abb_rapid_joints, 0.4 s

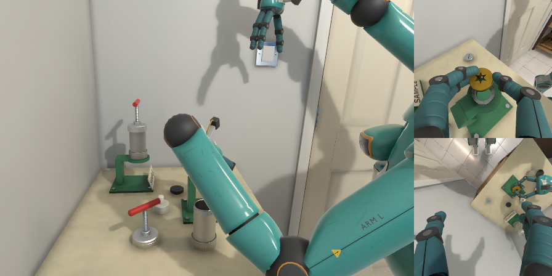R joints 140 26 -96 38 -48 111 134, 479 -9 457, 0 0 -100, 0 100 0, 126, tips 0 -75 146, 12 74 147, -12 74 147. L joints 38 29 12 97 81 -99 31, 497 187 143, 21 -81 -55, -98 -14 -16, 30, tips 0 24 145, 12 -15 144, -12 -30 147. Torso joints 482. Base. Camera 104 734 400, 60 -75 -27, -77 -63 4
T_ROB_R: MoveAbsJ [139.7,26.1,-96.3,38.0,-48.2,111.1,133.8], vmax, fine, tool0;
T_ROB_R: g_MoveTo 126.1;
T_ROB_R: Set_thumb [0.0,-74.9,145.6];
T_ROB_R: Set_index [11.5,73.6,146.7];
T_ROB_R: Set_middle [-11.5,73.6,146.7];
T_ROB_L: MoveAbsJ [37.6,28.6,12.3,97.3,80.7,-99.3,30.9], vmax, fine, tool0;
T_ROB_L: g_MoveTo 29.6;
T_ROB_L: Set_thumb [0.0,24.2,145.1];
T_ROB_L: Set_index [11.5,-15.4,143.9];
T_ROB_L: Set_middle [-11.5,-29.6,147.1];
Set_torso [482.2];
Set_base [0.0,0.0,0.0];

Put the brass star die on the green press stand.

T_ROB_R: MoveAbsJ [139.6,26.1,-96.3,38.0,-48.2,111.1,133.7], vmax, fine, tool0;
T_ROB_L: MoveAbsJ [35.3,31.6,11.0,96.0,83.5,-96.6,28.3], vmax, fine, tool0;
T_ROB_L: g_MoveTo 14.9;
T_ROB_L: Set_thumb [0.0,13.9,141.9];
T_ROB_L: Set_index [11.5,-15.3,143.9];
T_ROB_L: Set_middle [-11.5,-11.7,142.2];
